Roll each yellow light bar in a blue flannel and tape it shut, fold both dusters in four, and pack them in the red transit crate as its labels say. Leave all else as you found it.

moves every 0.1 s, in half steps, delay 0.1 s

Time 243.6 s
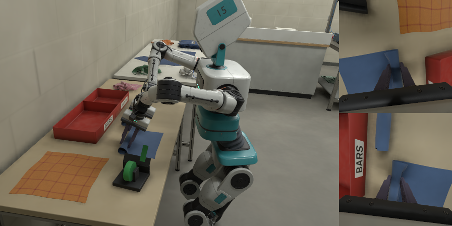C525 R458689593460591506590541486031e489591653 L453689558460591506410459515031e504592491

R494498502506500530500 L492498500504500530500
R494496502506500530500 L494498500504500530500
R494498500504500526503 L494498500504500528503
R496500500503500516500 L496498500503500516500e500512494
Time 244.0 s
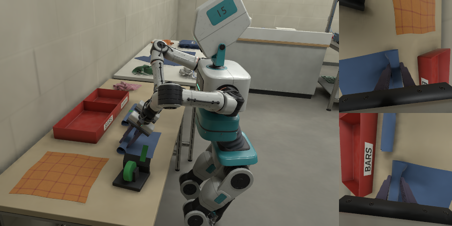C525 R457689593440580509579561488031e489590645 L452689558440580510421439512031e504598488

R500498500500502504507 L500498500500500504506
R506498500499502490500 L506498500497500490500
R514498499497500478503 L512500497495500478504
R516496497494500470500 L514496499494500470500
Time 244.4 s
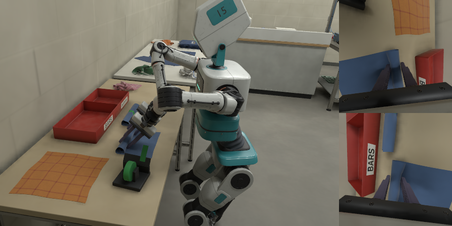C525 R457689593439579510578562487038e489590645 L452689558439579509422438512037e504596489

R516494499496500468504 L516492499496500468504
R518494497496500468500 L518492497496500468500
R520496495494500468504e502500528 L520496497494500468504
R520498497494500468500 L520496497494500468500
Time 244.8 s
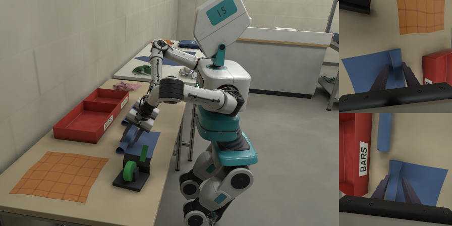C525 R462687592462592507591539485049e490589654 L456687557461592506409461514049e505589492

R520496497494500468503 L520496499496500468503e493496516
R520498497494500470500 L522500497496500470500
R518498497496500474500 L520500497496500474500
R512500497497500486500 L512500499497500484500
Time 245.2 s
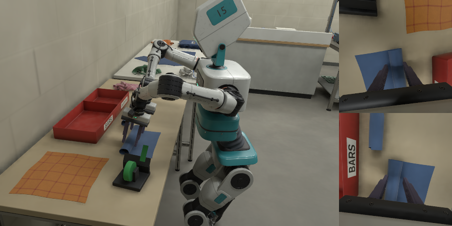C525 R466687592484599502597516484052e489592659 L460687557483599503403483515052e503589495

R504500500500500496500 L504500500
hold
hold
R496492500 L496492500
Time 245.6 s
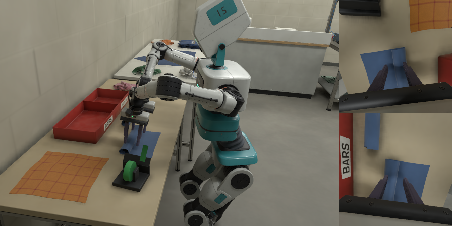C525 R467687591488599502598512484052e489593659 L461687557488599502402488516052e503590496

R490486501500500498506 L490484501500500498506
R484486503498500492500 L482486501500500492500
R480494505497500486510 L478494503497502486510
R478502503497502486500 L480502503497502484500
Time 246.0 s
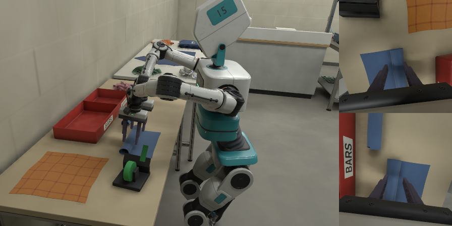C525 R465684592492600501598508484062e489594660 L459684557492600501402492516058e501591498

R482506503497502488500 L484506505499502488500
R492514502500500492500 L490514503500500494500
R496520500 L496520500
R498524500 L498524498e496504506
